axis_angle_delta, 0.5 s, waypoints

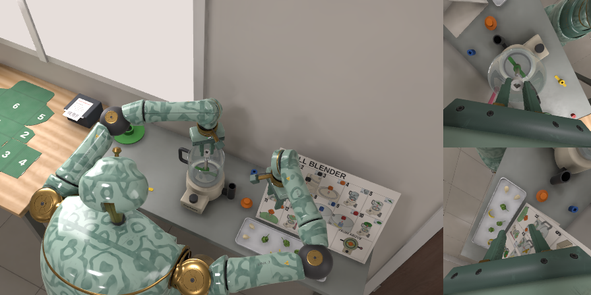R 463 -342 199, 0 0 -100, 71 70 0, 48. L 521 -59 228, 1 0 -100, -65 76 0, 25. Base. Camera -243 -409 1318, 58 22 -78, 42 -91 5

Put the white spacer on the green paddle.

right position: 0.0 0.0 0.0
left position: 0.1 0.0 -4.1; rotation: 0.01 0.02 1.00 1.4; gripper: 0.0
base: 0.0 0.0 0.0
